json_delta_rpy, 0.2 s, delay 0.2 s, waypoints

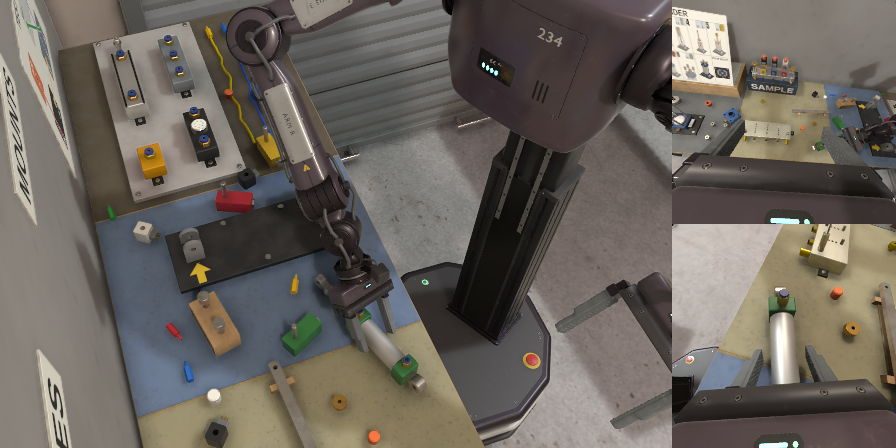R 412 -5 31, 22 62 -75, 98 -14 17, 60. L 452 325 451, 65 -38 -66, -46 -89 5, 110. Base. Camera 893 322 1189, -43 -39 -81, -67 74 1

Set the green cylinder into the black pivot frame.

{"right": {"position": {"x": 0.3, "y": 0.9, "z": -5.5}, "grip": 0.18}, "left": {"position": {"x": 0.2, "y": 0.2, "z": -0.1}, "rotation": {"roll": 0.0, "pitch": -0.1, "yaw": 0.0}}, "base": {"forward": -0.5, "left": -0.6, "turn_left": 0.0}}
